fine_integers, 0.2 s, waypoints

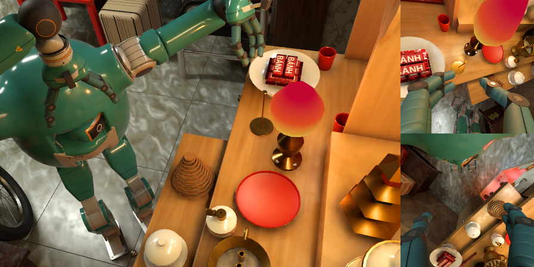R 302 33 254, 0 0 -100, 0 100 0, 126, tips 0 -75 146, 12 74 147, -12 74 147. L 343 458 230, 50 -2 -86, 44 -85 28, 44, tips 0 31 145, 12 -30 147, -12 -30 146. Camera 947 22 866, -56 26 -79, 49 87 -7
30235,3254,25433,15,-31413,-5,12610,0,-7487,14559,1151,7361,14675,-1152,7361,14675,34280,45844,23035,27757,7798,7369,4412,0,3132,14516,1151,-2991,14672,-1152,-2989,14620

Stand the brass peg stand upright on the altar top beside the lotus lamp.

30248,3265,25441,17,-31419,-7,12610,0,-7487,14560,1151,7360,14675,-1152,7360,14675,33681,45787,24135,27762,7807,7373,4415,0,3143,14513,1151,-3001,14665,-1151,-3000,14613
